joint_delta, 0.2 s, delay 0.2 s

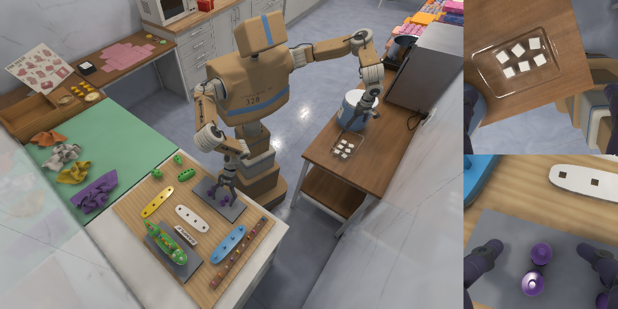R joints 98 27 -142 117 -76 -37 -29, 368 -416 881, 34 -50 -79, -82 -57 1, 76, tips 0 -47 146, 0 46 147. L joints 123 38 -127 89 -75 25 -134, 431 359 1041, 0 0 -100, 0 -100 0, 126, tips 0 75 146, 0 -74 147. Torso joints 550. Base. Camera 871 -569 1915, -56 26 -79, 49 87 -7

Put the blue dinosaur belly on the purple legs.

R514673611450574495425503t500499500i500502500 L499500500500501499500500 B500500500
